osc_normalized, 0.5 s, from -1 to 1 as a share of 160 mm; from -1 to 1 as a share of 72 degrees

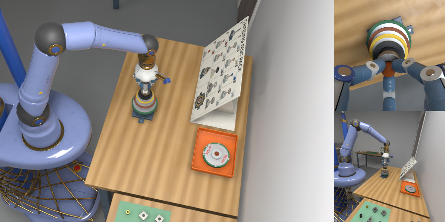R 411 237 171, 0 0 -100, -78 -63 0, 12, tips 0 -15 146, 11 6 146, -13 7 146. Base. Camera 559 -595 1402, -3 52 -86, 98 19 8

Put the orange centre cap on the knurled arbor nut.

[0.002, 0.000, -0.002, 0.000, 0.000, 0.000, 0.74, 0.000, -0.084, 0.031, 0.099, 0.055, 0.044, -0.100, 0.053, 0.044, 0.000, 0.000, 0.000]
